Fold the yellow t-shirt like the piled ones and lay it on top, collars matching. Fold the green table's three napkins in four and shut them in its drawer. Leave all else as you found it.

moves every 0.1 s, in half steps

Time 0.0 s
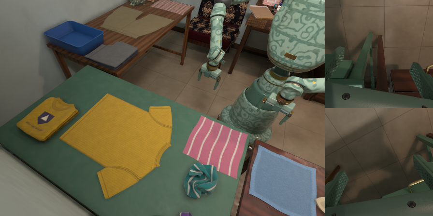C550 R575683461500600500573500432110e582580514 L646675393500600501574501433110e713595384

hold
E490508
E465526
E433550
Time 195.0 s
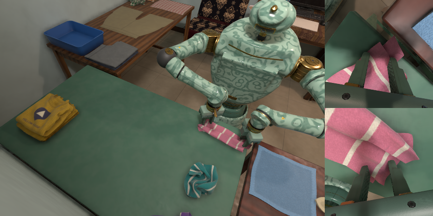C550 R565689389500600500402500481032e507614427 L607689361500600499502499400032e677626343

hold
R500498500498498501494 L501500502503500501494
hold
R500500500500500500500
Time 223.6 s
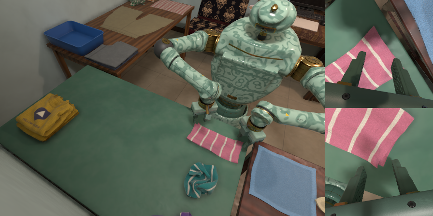C550 R551673382500600500402500482044e503606433 L599674354500600500523500403044e671616343

R500498500500500500500 L500498500
L500500500
R497496502500502500500e499492503 L500498500
R472488504500514500500 L487494492500498500500
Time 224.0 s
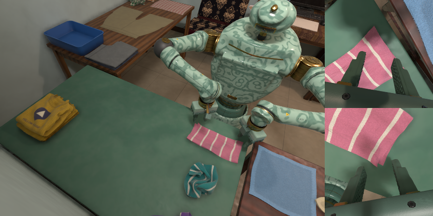C550 R551673382500600500402500482044e503605434 L599674354500600500523500403044e670616343

R444478506500526500500 L475490481500494500500
R431472508500532500500 L465486473500492500500
R433472508500532500500 L461486466498492501500
R437474510501532502500 L456486462498490501500
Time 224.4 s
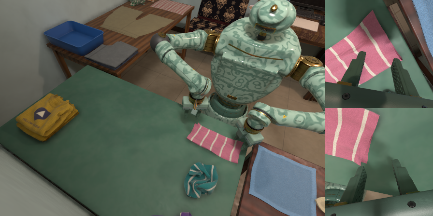C550 R538668383501600500400501503044e498603442 L592671348500600500528500404044e664614343

R440474511501532502500 L451488458500490500500
R445476510500532500500 L447490456500488500500
R447476511498532501500 L447494456498488501500
R453476512501532502500 L446498454498488501500
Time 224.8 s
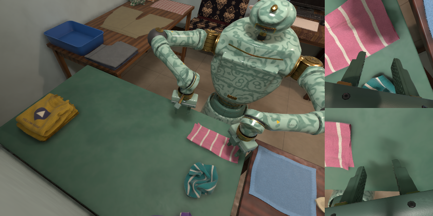C550 R526663385500600500404501526044e495601450 L581670339500600501536500407044e653614345

R456476513501532502500 L446500454498490501500
R458478513500532500500 L447504456498490501500
R459480515500530500500 L448508458498490501500
R461480514500532500500 L452510460498492501500
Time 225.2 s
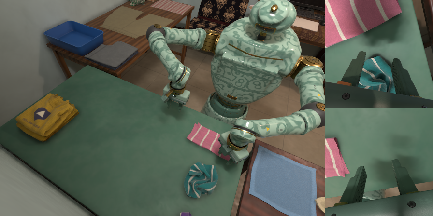C550 R517659388501600500412500548044e493600456 L570670330500600501543501410044e639616350

R463480513500532500500 L456510462498492501500
R468480514500532500500 L462512468498494501500
R473482513501530502500 L469510475497494499500
R484488508501518502500 L484506487
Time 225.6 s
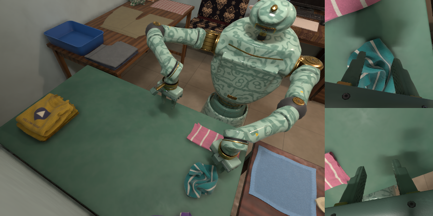C550 R510655391501600500426500567044e492600460 L561673323500600501547501412044e624618359

L495502496
R501498502 L501500497
R501498502498500501500
hold
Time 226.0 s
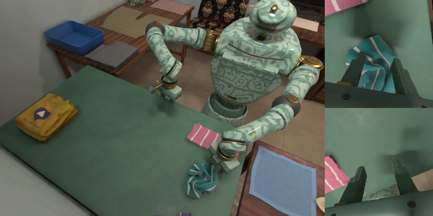C550 R510654391500600500427500569044e492599461 L561673322500600500548500412044e622618361

R501500502500500500500
R502500496500502500500 L503496501500502500500
R512500475498514501500 L519488499500510500500
R522500450496528501500 L535478498501520502500
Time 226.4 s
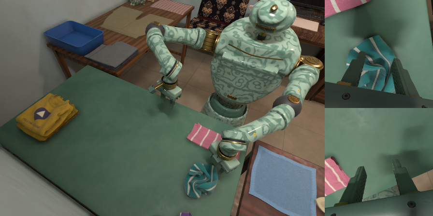C550 R510655389500600499430500572044e493600459 L562672322501600500545500411044e624618359

R528500438496534501500 L545474499501526502500
R528502438496536501497 L546474501500528500500
R526502437494536502500 L543476503500528500500
R527504436493536500500 L543478503500528500500
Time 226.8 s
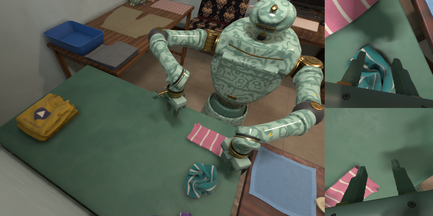C550 R515655376499600497451502587041e497600446 L571667322500600499527500404044e638616351

R529504435494536499500 L543478503502528499500
R527504436496534501500 L543478503502528499500
R527504436494534502500 L541480504502526499500
R527506436494536502500 L541484504500526500500
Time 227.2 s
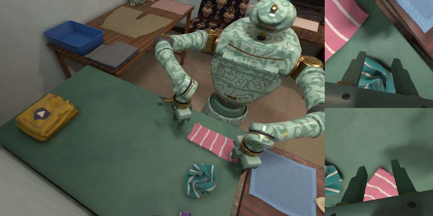C550 R521656362497600494475505597041e504602434 L580663322500600500507500400044e648615347

R527506436493536500500 L539484505500526500500
R527508436493534500500 L539486505500528500500
R527510436493534500500 L538486506502528499500
R528512438492534498500 L539488508502526499500
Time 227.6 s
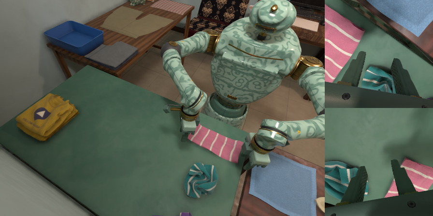C550 R527658348495600491501509600041e513605423 L588660323500600500487500401044e657615344

R527514436492534498500 L539488508499526498500
R527516436492536498500 L537488509500526500500
R529518435493536500500 L537490509502526499500
R527518436493534500500 L535490510502526499500
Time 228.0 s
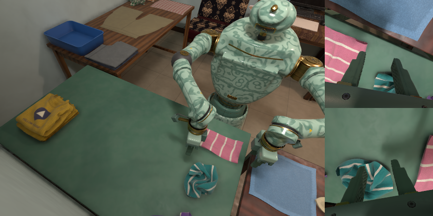C550 R532662334494599488527513595041e526609412 L596658325500600500468500405044e665615343

R525518440493530500500 L532492508500524500500
R522516447493526500500 L527494508500522500500
R518512459494522499500 L523496509500518500500
R510506479 L513496506
